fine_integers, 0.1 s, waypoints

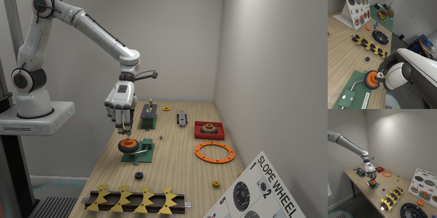R 562 -203 963, 1 0 -100, -15 -99 0, 19, tips 22 47 177, 34 87 178, 9 86 178, -14 61 79, -31 59 72. Base. Camera 744 -1102 1403, -3 93 -36, 100 4 1
56235,-20293,96299,31300,-2290,121,1882,2166,4666,17658,3367,8718,17781,862,8638,17766,-1415,6075,7941,-3107,5948,7209,0,0,0

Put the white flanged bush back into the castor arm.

56434,-20437,95170,31305,-2305,113,504,2241,5660,17412,3288,8243,17652,819,8192,17649,-1485,6051,7958,-3045,5944,7203,-21,16,3
